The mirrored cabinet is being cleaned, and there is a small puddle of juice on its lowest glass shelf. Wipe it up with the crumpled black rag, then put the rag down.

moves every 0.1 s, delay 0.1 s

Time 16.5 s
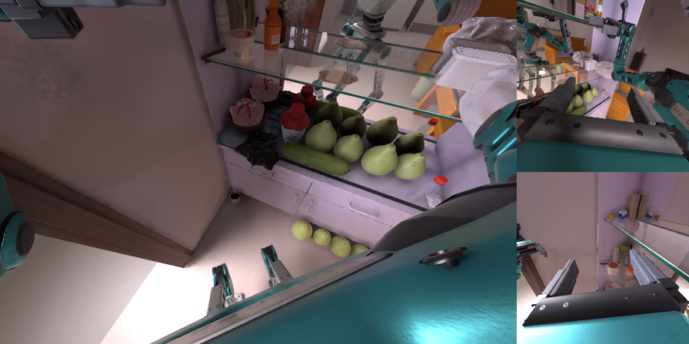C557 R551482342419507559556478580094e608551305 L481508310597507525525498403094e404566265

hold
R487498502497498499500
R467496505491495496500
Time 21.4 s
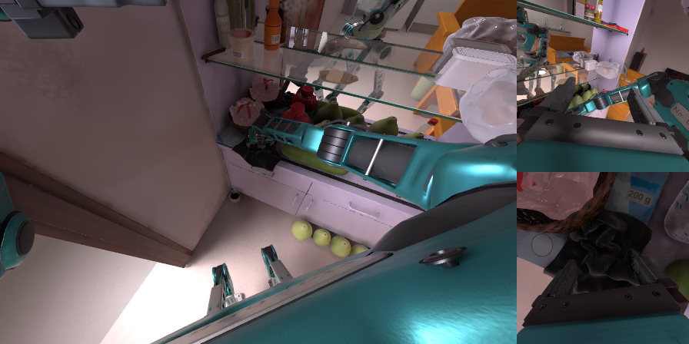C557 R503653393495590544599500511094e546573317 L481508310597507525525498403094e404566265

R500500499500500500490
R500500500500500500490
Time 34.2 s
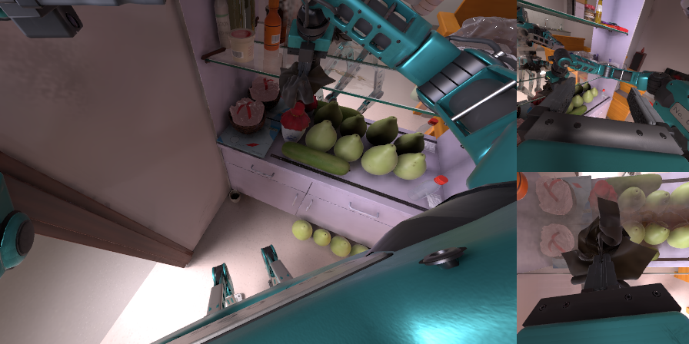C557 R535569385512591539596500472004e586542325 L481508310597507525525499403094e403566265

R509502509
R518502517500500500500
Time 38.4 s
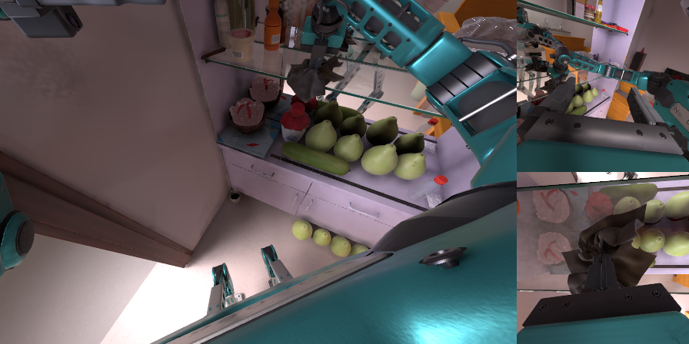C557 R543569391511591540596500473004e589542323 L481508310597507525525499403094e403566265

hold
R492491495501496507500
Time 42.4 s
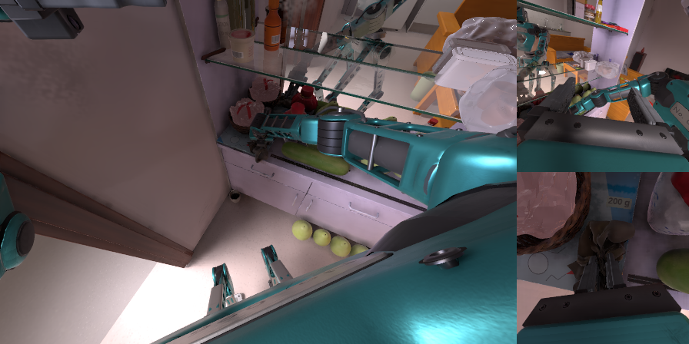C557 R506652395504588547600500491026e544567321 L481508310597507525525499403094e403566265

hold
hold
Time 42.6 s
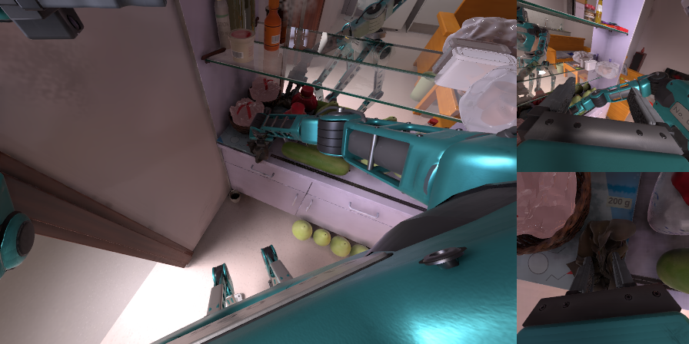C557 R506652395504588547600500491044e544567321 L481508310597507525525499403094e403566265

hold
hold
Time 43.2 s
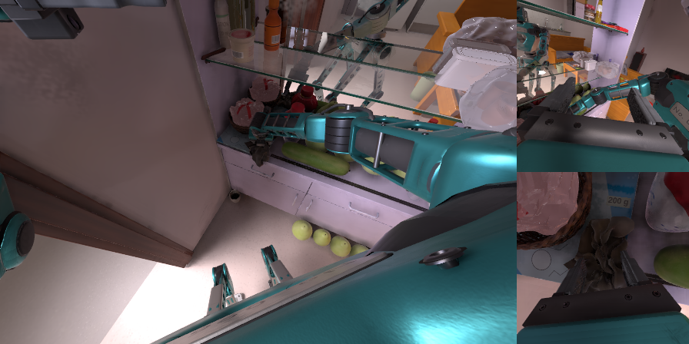C557 R505646391504588547600500491070e552565323 L481508310597507525525499403094e403566265

R494467473500500500513
R491469470
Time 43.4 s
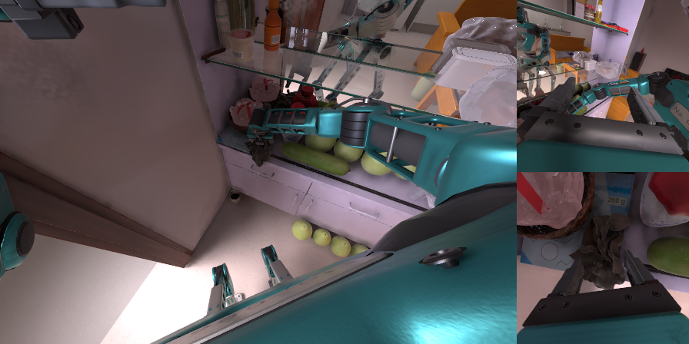C557 R504641387504588547600500491077e556563323 L481508310597507525525499403094e403566265

R490471468499501500513
R490472466
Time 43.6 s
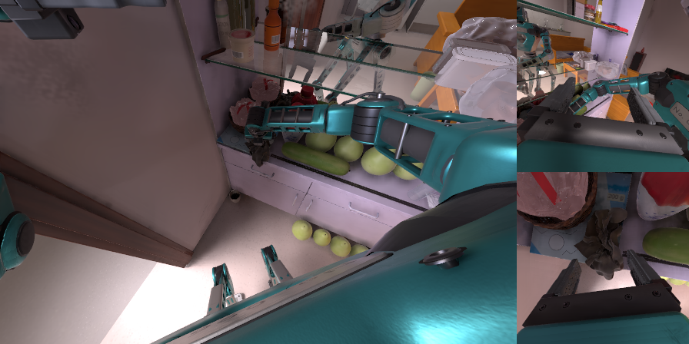C557 R502634380504588547600500491088e562561324 L481508310597507525525499403094e404566265

R490473467e509491503
R492481476
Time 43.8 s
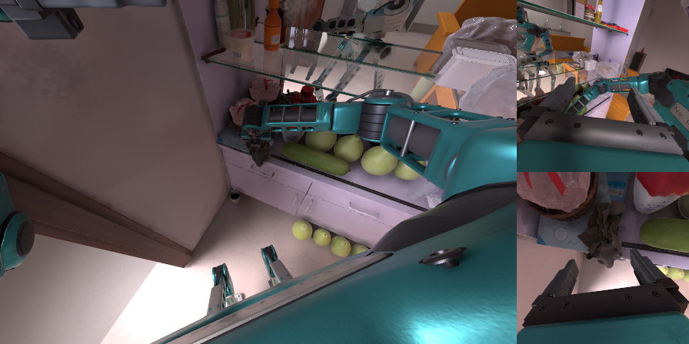C557 R500628373504588546600500490094e565560324 L481508310597507525525499403094e404566265

hold
hold
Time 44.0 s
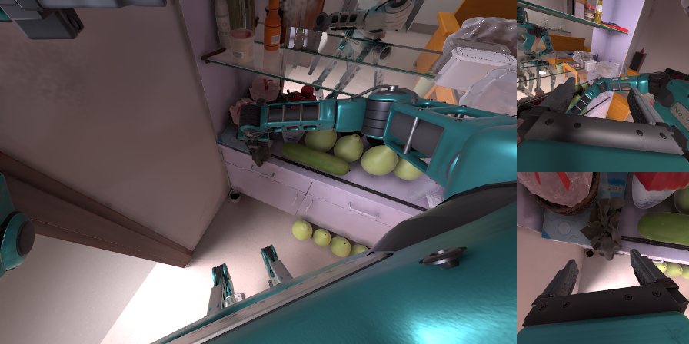C557 R499625368505588546599500490094e566558325 L481508310597507525525499403094e404566265

hold
R499499500
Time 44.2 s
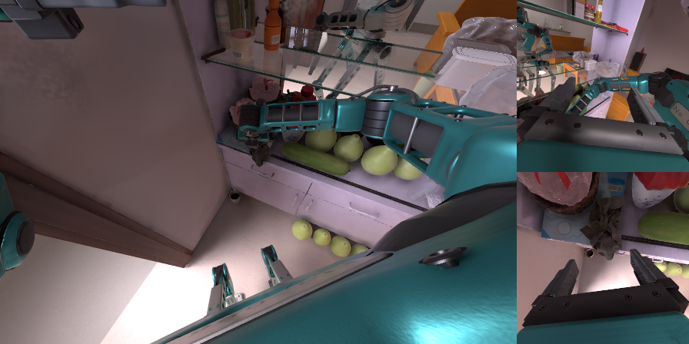C557 R499625368505589546599500490094e566558325 L481508310597507525525498403094e404566265

hold
hold
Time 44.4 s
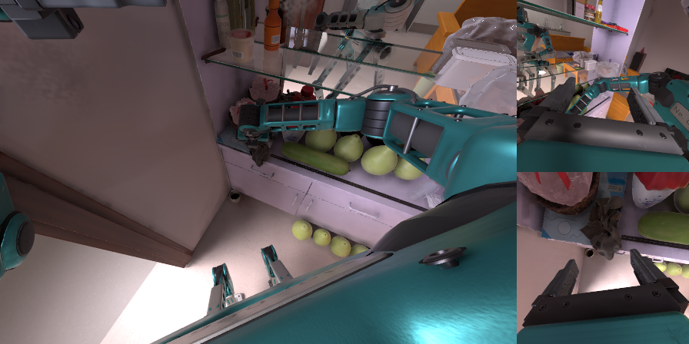C557 R499625368505589546599500490094e565558325 L481508310597507525525499403094e403566265

hold
hold
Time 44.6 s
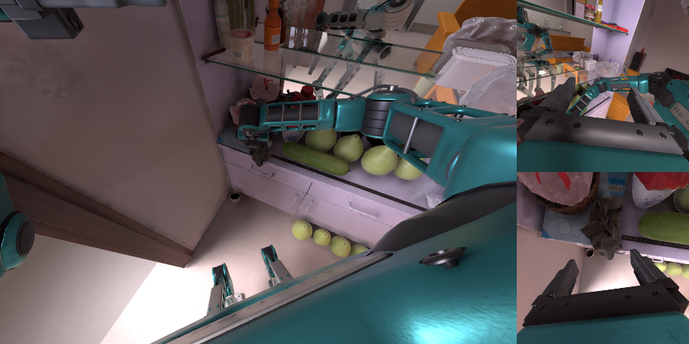C557 R499625368505589546599500490094e565558325 L481508310597507525525499403094e403566265

hold
hold
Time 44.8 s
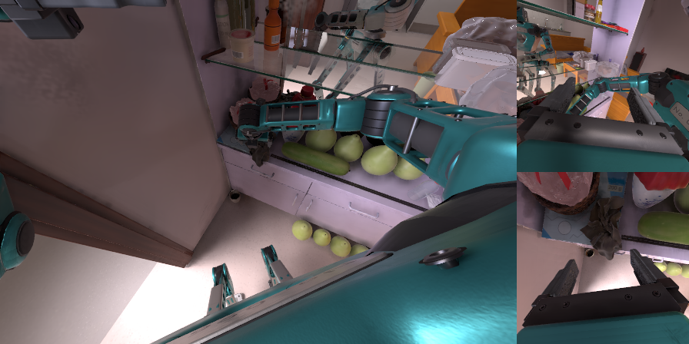C557 R499625368505589546599500490094e565558325 L481508310597507525525499403094e403566265

hold
hold
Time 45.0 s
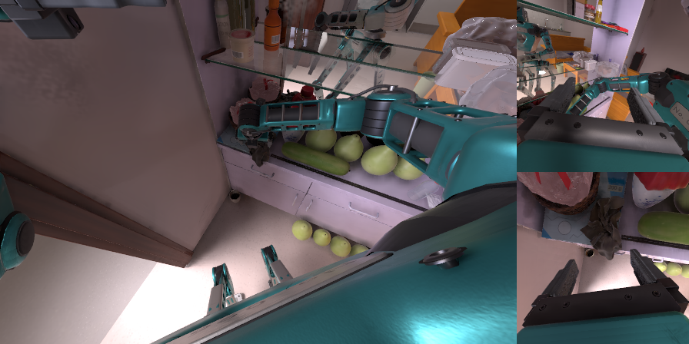C557 R499625368505589546599500490094e565558325 L481508310597507525525499403094e403566265

hold
hold
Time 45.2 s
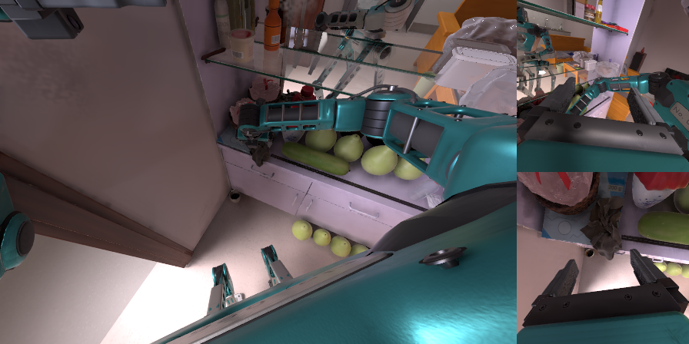C557 R499625368505589546599500490094e565558325 L481508310597507525525499403094e403566265

hold
hold
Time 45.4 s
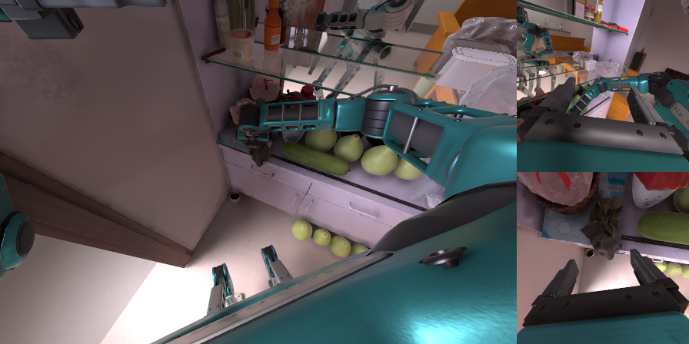C557 R499625368505589546599500490094e565558325 L481508310597507525525499403094e403566265

done
